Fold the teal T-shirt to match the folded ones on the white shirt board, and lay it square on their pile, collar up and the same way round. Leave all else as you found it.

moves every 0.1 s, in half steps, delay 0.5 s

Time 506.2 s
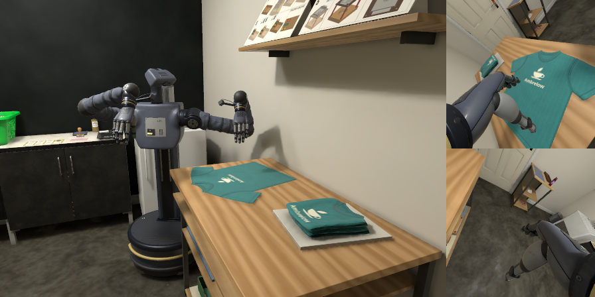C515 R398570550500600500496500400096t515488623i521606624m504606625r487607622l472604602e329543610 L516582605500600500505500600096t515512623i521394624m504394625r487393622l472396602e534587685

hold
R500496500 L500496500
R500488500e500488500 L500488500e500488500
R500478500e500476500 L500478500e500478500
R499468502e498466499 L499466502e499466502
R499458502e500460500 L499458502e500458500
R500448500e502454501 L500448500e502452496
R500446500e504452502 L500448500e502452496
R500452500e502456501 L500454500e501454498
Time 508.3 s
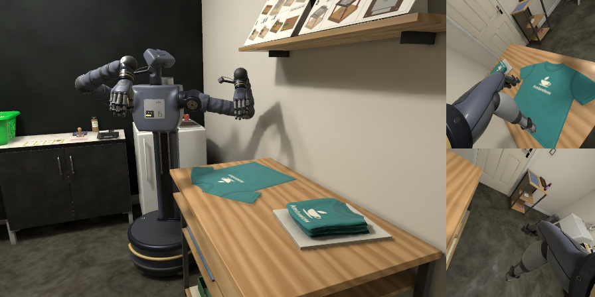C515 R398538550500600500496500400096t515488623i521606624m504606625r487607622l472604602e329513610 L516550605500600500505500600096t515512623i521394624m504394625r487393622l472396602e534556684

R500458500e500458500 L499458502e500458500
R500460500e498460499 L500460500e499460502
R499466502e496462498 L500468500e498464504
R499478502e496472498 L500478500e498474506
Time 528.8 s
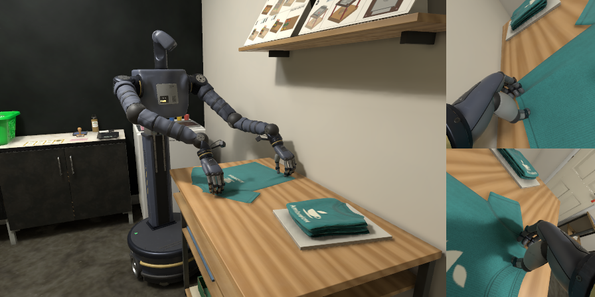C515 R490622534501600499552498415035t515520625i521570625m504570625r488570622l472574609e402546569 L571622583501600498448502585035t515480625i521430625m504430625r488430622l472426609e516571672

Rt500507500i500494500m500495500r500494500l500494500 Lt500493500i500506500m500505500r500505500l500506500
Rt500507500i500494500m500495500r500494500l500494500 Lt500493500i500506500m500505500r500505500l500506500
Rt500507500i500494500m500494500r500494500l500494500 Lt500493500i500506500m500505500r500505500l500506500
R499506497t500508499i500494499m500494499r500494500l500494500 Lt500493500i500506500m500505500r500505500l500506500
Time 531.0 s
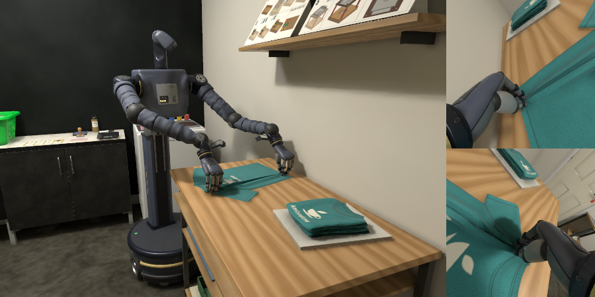C515 R490621534501600498552498415000t515538625i522553626m502552626r487547621l472549610e402546569 L571621583501600498448502585000t514462626i521448626m503449626r488453622l472451610e516571672

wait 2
R500500500 L501500503
R497492501 L500492504
R497484503 L499484506
R496474505 L497476507
R495468507 L494470508
R495468507 L495468507
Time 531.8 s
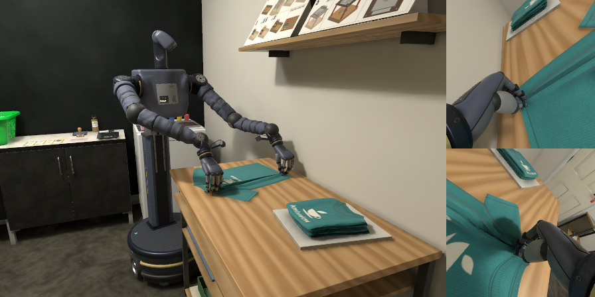C515 R490621534501600498552498415000t516538625i522553626m504552627r487547621l472549610e402545569 L570621583501600498448502585000t514462626i521448626m503449626r488453622l472451610e516571673

R495468507 L497468507
R495466507 L497466507
R495466507 L495466507
R497468507 L495466507
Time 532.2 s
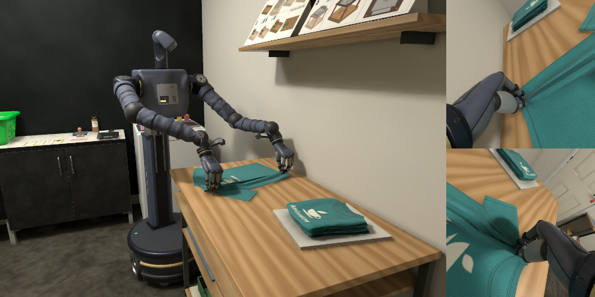C515 R490617535501600498552498415000t516538625i522553626m504552627r487547621l472549610e400543567 L570617584501600498448502585000t514462626i521448626m503449626r488453622l472451610e517572675

R495470507 L497470507
R496472505 L498474506
R498478506 L498478506
R498482504 L497480503
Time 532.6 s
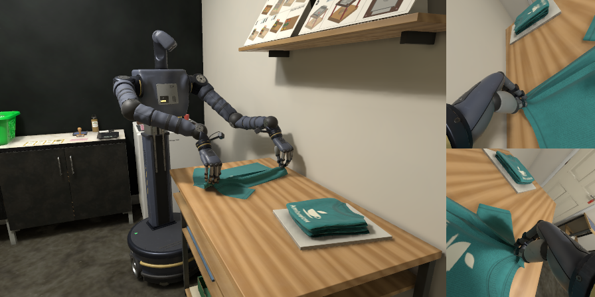C515 R489610537501600498552498415000t516538625i522553626m504552627r487547621l472549610e397539565 L569610586501600498448502585000t514462626i521448626m503449626r488453622l472451610e518571677

R499488502
L500496500
hold
hold
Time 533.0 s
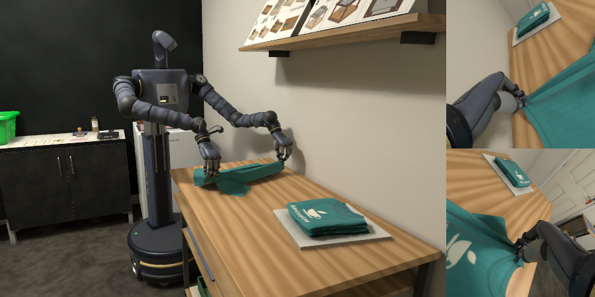C515 R488604538501600498552498415000t516538625i522553626m504552627r487547621l472549610e396536563 L568604587501600498448502585000t514462626i521448626m503449626r488453622l472451610e520570679

hold
hold
R497490503498500499500 L497490501498500499500
R495482507496502498500 L496480500497500497500
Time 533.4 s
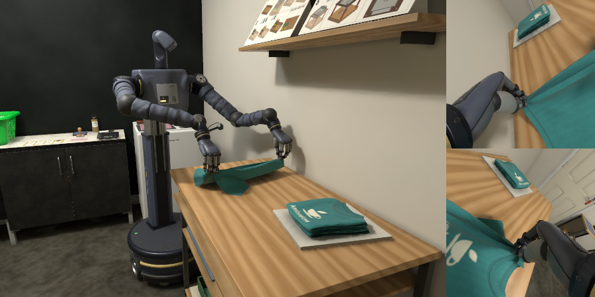C515 R488602538501600498552498415000t516538625i522553626m504552627r487547621l472549610e395535563 L568602588501600498448502585000t514462626i521448626m503449626r488453622l472451610e520570679

R492474508494502498500 L497474503495502496500
R492474509495502496500 L497474503494502498500
R492470508493502495500 L497472503494502498500
R492468508493502497500 L496470500493502497500
R492466508493502497500 L496466500493502497500
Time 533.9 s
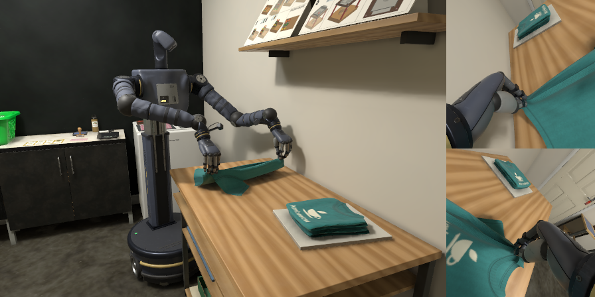C515 R488601539501600497552497415000t516538625i522553626m504552627r487547621l472549610e394534563 L568601587501600497448503585000t514462626i521448626m503449626r488453622l472451610e520570679

R492466508493502497500 L496466500493502495500
R491464507493502497500 L496462500492502494500
R491462507493502495500 L496462500491502496500
R491460507492502494500 L496460500491502496500
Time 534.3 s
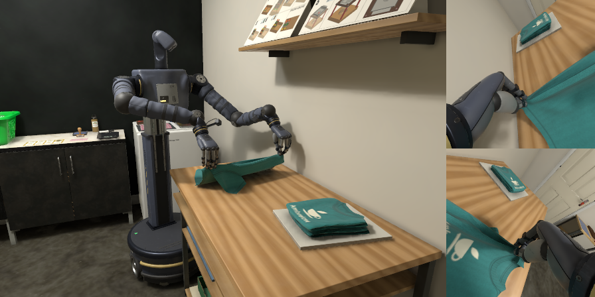C515 R486595540504600493550492414000t516538625i522553626m504552627r487547621l472549610e391531561 L567595588504600493449508586000t515462626i521448626m503449626r488453622l472451610e521570682

R493458506491502496500 L496458500492502494500
R491458505491502496500 L496456500490504493500
R491458505490502493500 L498456499490504493500
R492456503490502493500 L498456499489504495500
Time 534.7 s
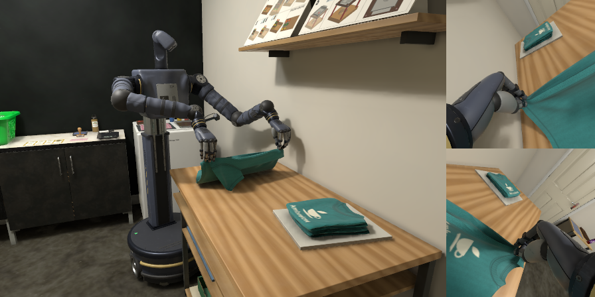C515 R484587541507599487549486414000t516538625i522553626m504552627r487547621l472549610e389528560 L567587587507599487451515586000t515462626i521448626m503449626r488453622l472451610e522570683

R492454503489504495500 L498454499489502495500
R493452501489504495500 L499454497489502495500i497526487
R493450501489504495500 L501452494490504493500m502512493
R492450499489504495500e493484497 L500448489488506493500
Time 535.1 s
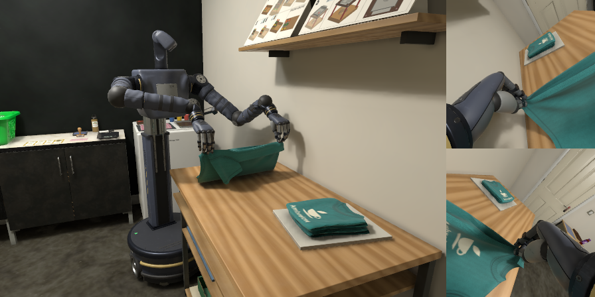C515 R483577542511597479547477415000t516538625i522553626m504553627r487547621l472549610e386524559 L566577587511597479454524586000t515462626i521448626m503449626r488453622l472451610e522570685

R491448496487504494500e490484498 L499446487487504494500
R492448494487504494500e490484498 L498448484487504494500
R492448494487504494500 L499448482487504494500
R494452493489504495500 L501452478489504495500
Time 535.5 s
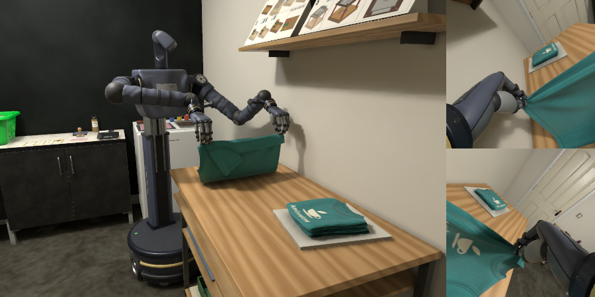C515 R481568542514595472544469416000t516539625i522553626m504553627r487547621l472549610e385520558 L566569586514595472456531584000t515462626i521448626m503449626r488453622l472451610e524568685

R495456491489506495500 L501456477489504495500
R495460491487506494500 L500462476487504494500
R495466491487504494500 L500466476487504494500
R496474489489502495500 L500472476489504495500
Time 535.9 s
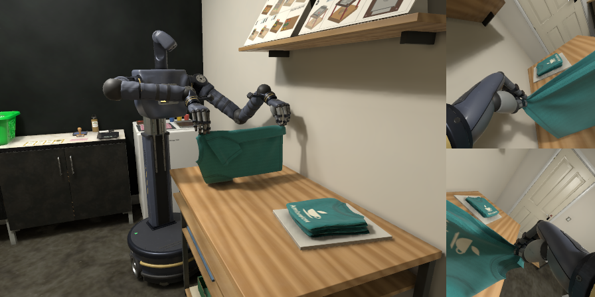C515 R480557541517591463540460418000t516539625i522553626m504553627r487547621l472549610e383516558 L566557583517591463461541583000t515461625i522448626m503449626r488453622l472451610e525566683

R497478488491504496500 L501478477491504496500
R500482485493504497500 L502482475491502496500
R503484484493502497500 L503484473493502497500
R502486481493502497500 L504484471493502497500
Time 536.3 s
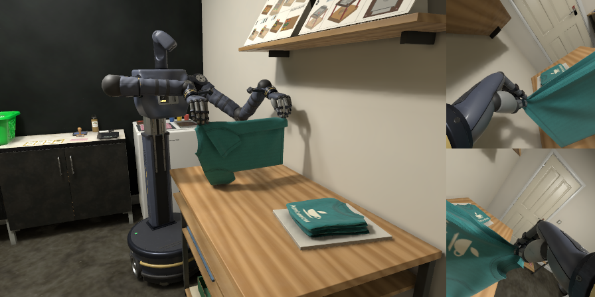C515 R479548539519587455535451420000t515539625i522553626m504553627r487547621l472549610e383513558 L566548577519587455465549580000t515461625i522448626m503449626r488453622l472451610e525563679

R501486477493502497500 L506486470493502497500
R502488475494502498500 L506488470493502497500
R501490477494502498500 L506490470494502498500
R503492477494502498500 L506492470494502498500
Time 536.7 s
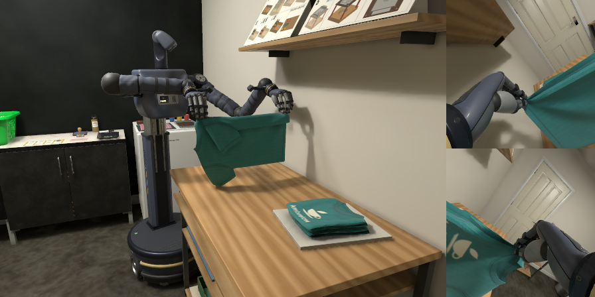C515 R479543536521583449532445423000t515539625i522553626m504553627r487547621l472549610e383512558 L566543572520583449468555577000t515461625i522448626m503449626r488453622l472451610e524562675

R503494477494502498500e506488502 L506492472494502498500
R503494477494502498500e507484503 L506496472494502498500
R503494477494502498500e507486503 L507496475495502496500
R504498480496502498500e507486503 L506498476494502498500
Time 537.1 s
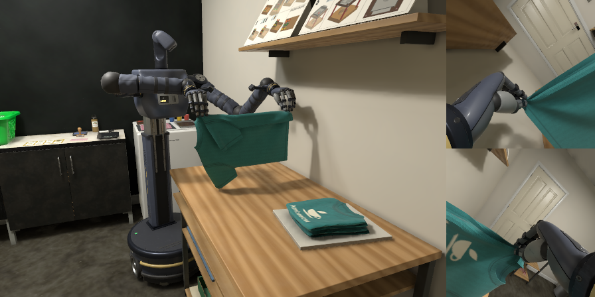C515 R479540530521580444529440425000t515539625i522553626m504553627r487547621l472549610e382511558 L568540564521580444471560575000t515461625i522448626m503449626r488453622l472451610e524559670

R503498484496502498500e507488503 L504498480
R501500492e504494502 L503498488498500499500
R499500497e502498501
hold
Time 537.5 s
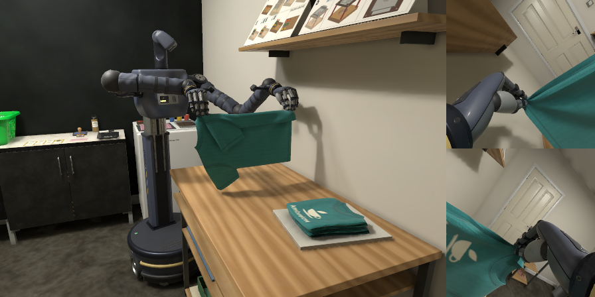C515 R480539526522578441527437427000t515539625i522553626m504553627r487547621l472549610e383509559 L569539559521578441473562573000t515461625i522448626m503449626r488453622l472451610e523557666

hold
hold
hold
hold
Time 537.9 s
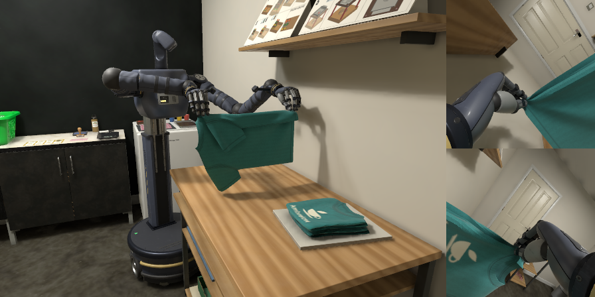C515 R481539523522577439526436428000t515539625i522553626m504553627r487547621l472549610e384507559 L570539555521577440474564572000t515461625i522448626m503449626r488453622l472451610e522556663

hold
hold
R503496493 L502498494
R505494485 L506494485
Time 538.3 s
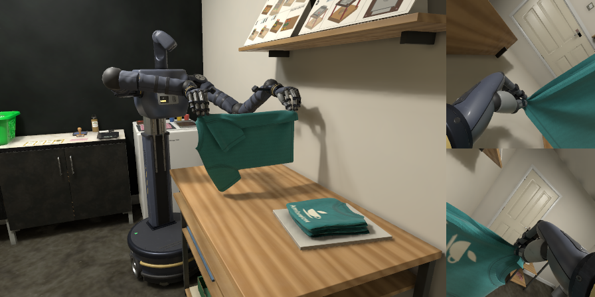C515 R481539523522577439526436428000t515539625i522553626m504553627r487547621l472549610e384507559 L570539555522577440474564572000t515461625i522448626m503449626r488453622l472451610e522556664

R506494481 L506494481
R506494481 L504494480
R505494483 L505494483
R505494485 L506492485
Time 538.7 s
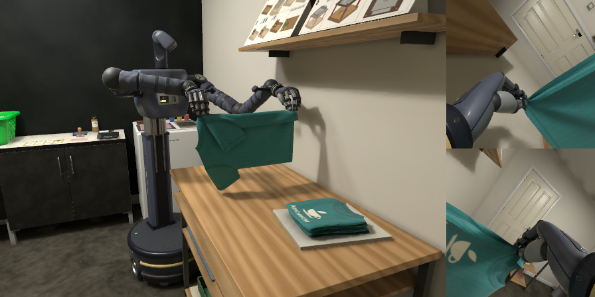C515 R481539523522577439526436428000t515539625i522553626m504553627r487547621l472549610e384507559 L570539555522577440474564572000t515461625i522448626m503449626r488453622l472451610e522555663

R506496487 L506496485
R506496487 L504496486
R503498488 L503498488
R502498490 L503498493
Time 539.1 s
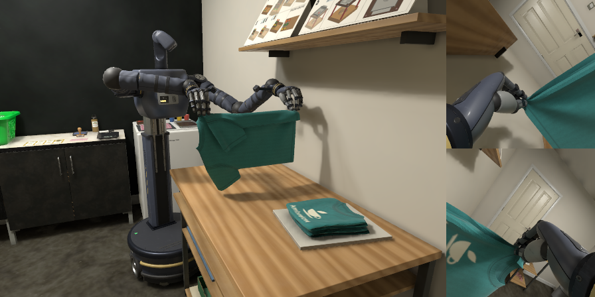C515 R482538518522577440526436428000t515539625i522553626m504553627r487547621l472549610e385507559 L572538550522577440474564572000t515461625i522448626m503449626r488453622l472451610e522552659

L502498496
R499500502
R497504507 L499504508
R494508513502500501500 L496506514
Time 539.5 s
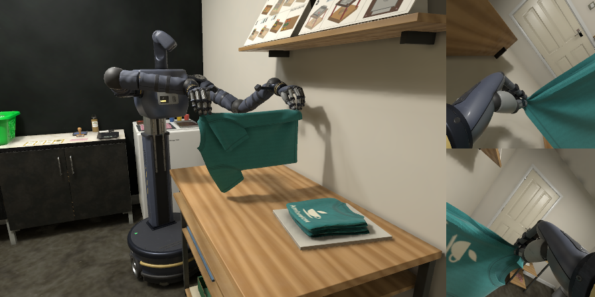C515 R484537515522577439526436428000t515539625i522553626m504553627r487547621l472549610e386507559 L573537547521577440474564572000t515461625i522448626m503449626r488453622l472451610e521549657

R492510518 L494510519
R490512522 L492514523502500501500
R491516526 L491516526
R490518528502500501500 L490518528
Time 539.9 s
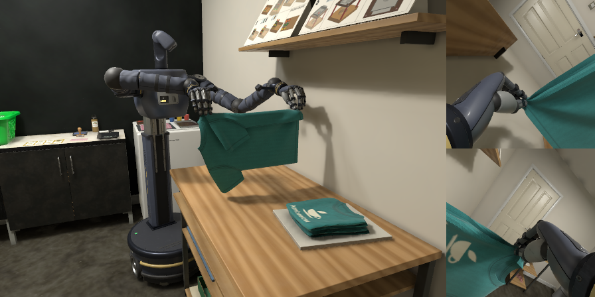C515 R484537515522577439526436428000t515539625i522553626m504553627r487547621l472549610e386507559 L573537547522577440474564572000t515461625i522448626m503449626r488453622l472451610e521549657

R490520528 L489520530502500501500
R489522530504500502500 L489522530
R488526532e502496501 L489524530502500501500
R486530533e499484502 L488530534504500502500
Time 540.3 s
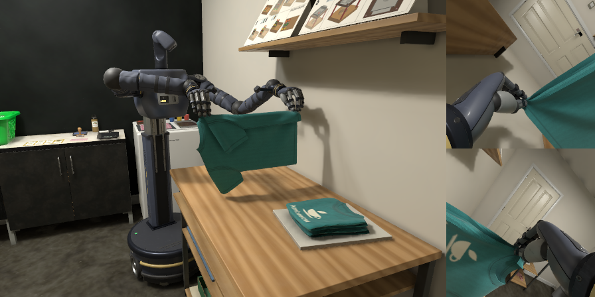C515 R482540519522577440526436427000t515539625i522553626m504553627r487547621l472549610e385508559 L571540551522577440474564573000t515461625i522448626m503449626r488453622l472451610e522554661

R487532536502500501500 L487532536504500502500
R488534538504500502500 L488534538
R488536538504500502500e508502501 L486538537504502502500
R486538537504500502500e509488504 L486540537
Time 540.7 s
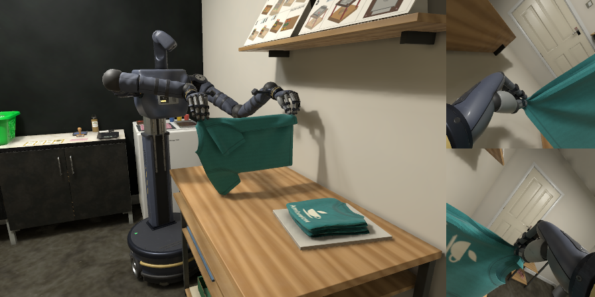C515 R480544525521578442527438426000t515539625i522553626m504553627r487547621l472549610e384508559 L569544558521578441473563573000t515461625i522448626m503449626r488453622l472451610e522560667

R486538537 L486538537504500502500
R486536537504500502500 L486538537
R486536537e512500503 L489534536504500500500
R487536536504500502500e519492506 L487536536
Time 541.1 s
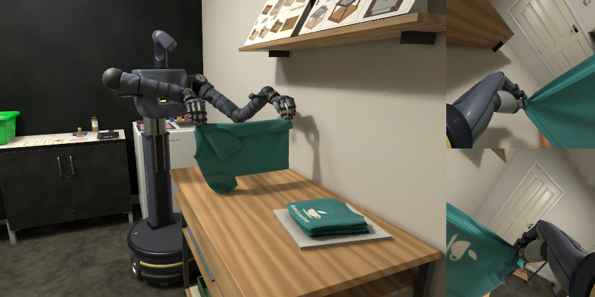C515 R477553534521580443527439425000t515539625i522553626m504553627r487547621l472549610e385508559 L566553566520580443473561575000t515461625i522448626m503449626r488453622l472451610e521567676

R488534534504502502500e519496506 L488534534504500502500
R488534534506502502500e513512501 L489534535504500502500
R488532534e509518500 L488534532504500502500
R488532532504500502500e517502505 L486532531504500502500
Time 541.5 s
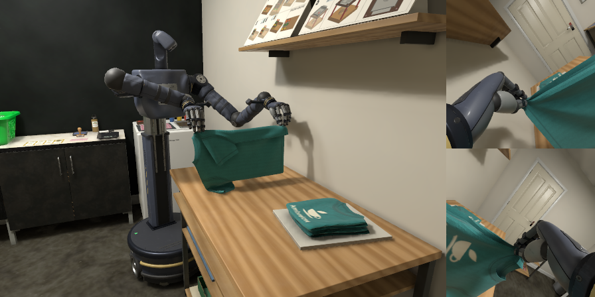C515 R474561542520581445528441424000t515539625i522553626m504553627r487547621l472549610e387508560 L563561574520581445473559576000t515461625i522448626m503449626r488453622l472451610e520573684

R489534530504500502500e521494507 L488532532504500502500
R489528530e519500506 L491530531
R489530530504500502500 L490530528504500502500
R488530528 L488530528
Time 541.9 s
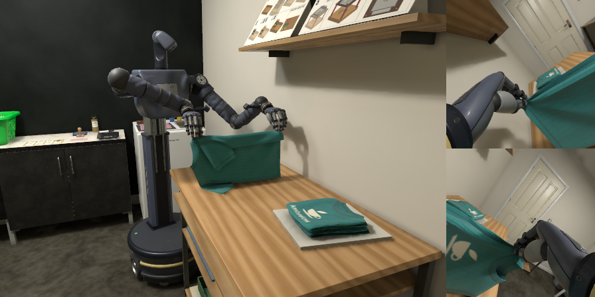C515 R472567549519583447528444422000t515539625i522553626m504553627r487547621l472549610e390509560 L561567581519582447472557577000t515461625i522448626m503449626r488453622l472451610e518576693

R489528526504500502500 L491526526
R491526525 L491526525502500501500
R492524523502500501500e520504509 L492522523504502502500
R493522521502500501500e524490510 L493522521
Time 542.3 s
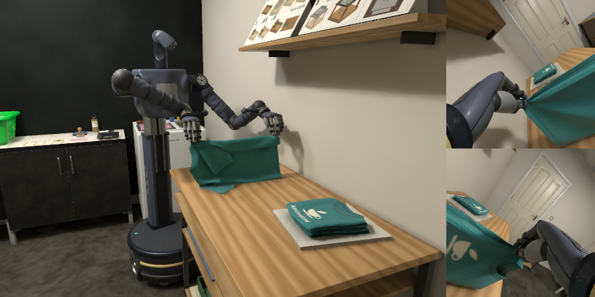C515 R469574556519584448528445421000t515539625i522553626m504553627r487547621l472549610e394510561 L558574588519584448471555578000t515461625i522448626m503449626r488453622l472451610e516579700

R493518521e520498509 L493522521502500501500
R492516518502500501500e513508506 L493516517
R493512510 L493510510502500501500
hold
